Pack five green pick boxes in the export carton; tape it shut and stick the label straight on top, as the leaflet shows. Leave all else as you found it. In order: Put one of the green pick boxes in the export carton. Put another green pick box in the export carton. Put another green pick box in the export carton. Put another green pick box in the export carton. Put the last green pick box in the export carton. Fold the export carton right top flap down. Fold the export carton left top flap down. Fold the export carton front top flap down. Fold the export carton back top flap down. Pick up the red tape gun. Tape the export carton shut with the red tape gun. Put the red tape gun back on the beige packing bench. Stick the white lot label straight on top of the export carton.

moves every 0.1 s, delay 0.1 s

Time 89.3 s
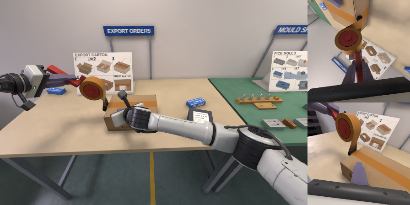C538 R459605364450551570582500558000e564571293 L407570381534536587431572497022e368539250 E504538

hold
L505499500
L505502500
L506508500
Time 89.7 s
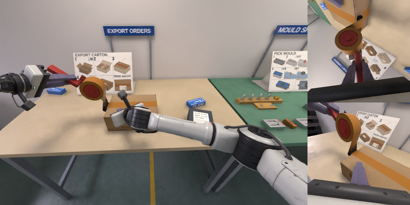C538 R459605364450551570582500558000e564571293 L407570381534536587431573497022e368539250 E504538

L506512500
L505514500
L505514500
L506514500
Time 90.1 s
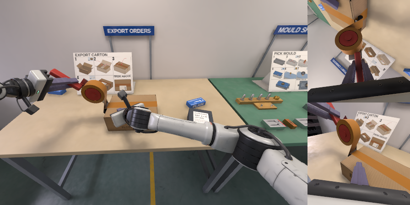C538 R459605364450551570582500558000e564571293 L407576381534536587431572497022e368540250 E504538

L506513500
L506508499
L506503499
hold
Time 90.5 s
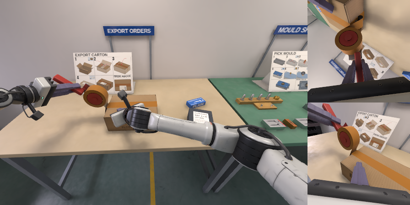C538 R459605364450551570582500558000e564571293 L407582381534536587431572497022e368541251 E504538

hold
hold
L512493500500501500500
L517490500500501505500
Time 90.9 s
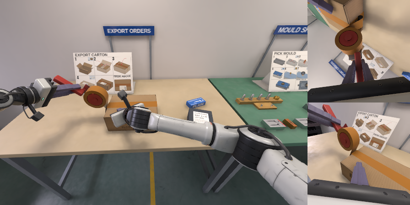C538 R459605364450551570582500558000e564571293 L408583381534537587431572496022e369540252 E504538

L520487500500501507500
L520486500500500508500
L520488500500500509500
L518490500500501508500
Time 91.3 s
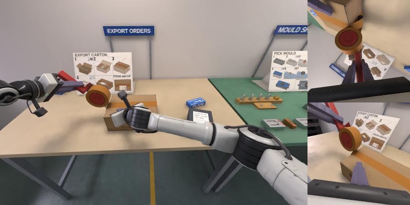C538 R459605364450551570582500558000e564571293 L413578382528542586421561496022e370536254 E504538

L512492500500501505500
L500488500
L490484500500501498500
L483482500
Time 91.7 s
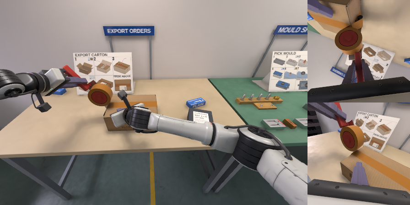C538 R459605364450551570582500558000e564571293 L417574381524545586415552496022e370534255 E504538

L485486500
L492492501
L498497501
hold
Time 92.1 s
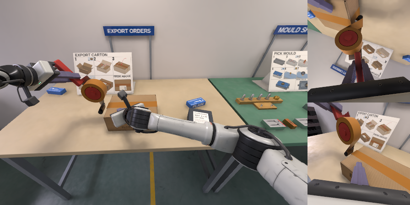C538 R459605364450551570582500558000e564571293 L412568381524545586415553497022e369534253 E504538

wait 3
L500500500
hold
hold
R502487500 L495478499499497494500
R502464500 L491457496499494489500
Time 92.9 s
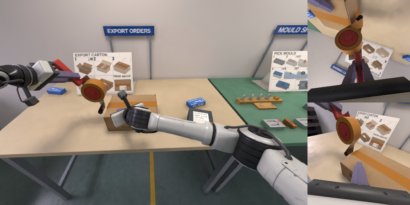C538 R459605364450551570582500558000e564571293 L411568381524545586415553497022e369534253 E504538

R500443500 L493447492499489482500
R501445499 L496451489499484475500
R500466499 L496460490499481473500
L493471491498480474500
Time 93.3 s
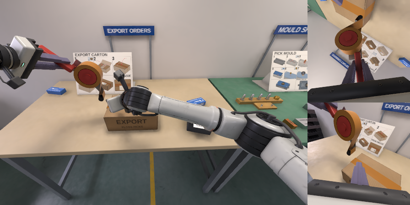C538 R460585364451553570582501557000e564560296 L409548378521541589433572483022e368533249 E504538

L488485494496479475500
R500500500 L484496495495478476500
R500500500 L482505496494477477500
L481509497494476478500
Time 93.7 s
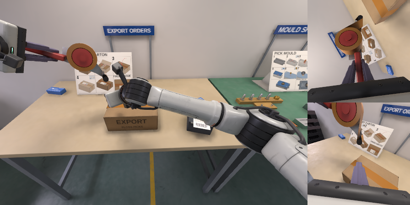C538 R460583364451553569582500557000e564559296 L403541375506541591471588462022e368533248 E504538

L480511496494476478500e504491508
L480511496494476478500
L481509495495476478500
L482511495495476478500
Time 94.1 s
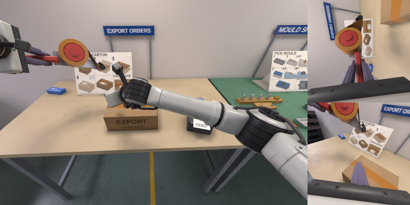C538 R460583364451553569582501557000e564559296 L393547373485553584522584451022e370529252 E504538

L482511495495476478500
L482511495494476478500
L483510494495476479500
L484512494495476479500
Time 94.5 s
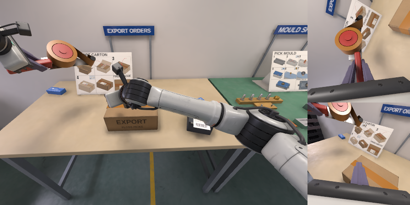C538 R460583364451553569582501557000e564559296 L386551371476565572559569458022e372526256 E504538

L487518494496477478500e504496506
L490526493499479477500e500501502
L494537492501480477500
L497547491502481475500
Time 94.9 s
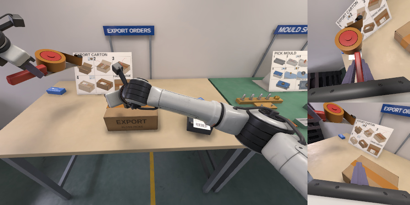C538 R460583364451553569582501557000e564559296 L380560368477578557589541480022e374524260 E504538

L501555491504482474500
L503554491504484475500
L503533494503490485500
L502509498502497495500
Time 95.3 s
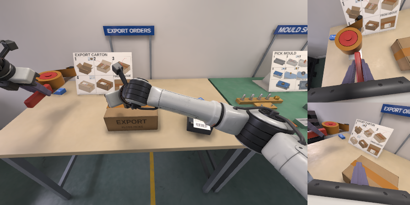C538 R460583364451553569582501557000e564559296 L380583365492583555600504508022e370533254 E504538

hold
hold
L499498500
hold
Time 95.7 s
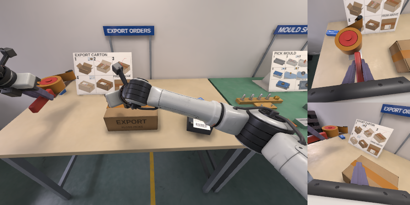C538 R460583364451553569582501557000e564559296 L381586364495583555599499510022e370535253 E504538

L500497500
hold
L500497500502499501500
hold
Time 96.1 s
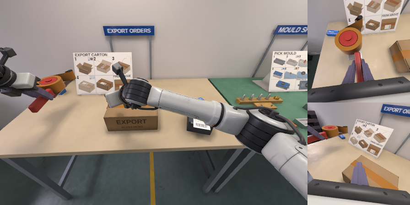C538 R460583364451553569582501557000e564559296 L380586364495583555599499510022e369535253 E504538

hold
hold
B501500496
B501500484
